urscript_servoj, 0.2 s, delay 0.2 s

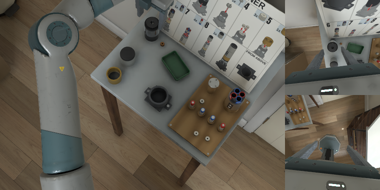R joints 126 20 -80 109 -50 98 -85, 399 -20 330, 0 0 -100, 0 -100 0, 128. L joints -37 120 17 70 121 -77 14, 556 692 114, 0 0 -100, 40 -91 0, 74. Torso joints 618. Camera 202 125 1253, 16 29 -94, 87 -50 -1
servoj([2.2023, 0.3456, -1.3960, 1.9080, -0.8760, 1.7056, -1.4759]) # right
rq_move(0) # right
servoj([-0.6508, 2.0955, 0.2920, 1.2154, 2.1138, -1.3496, 0.2458]) # left
rq_move(108) # left
set_torso([0.618])

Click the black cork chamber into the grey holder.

servoj([2.2027, 0.3456, -1.3955, 1.9086, -0.8748, 1.7053, -1.4752]) # right
servoj([-0.6880, 2.1077, 0.3052, 1.1900, 2.1260, -1.3321, 0.2508]) # left
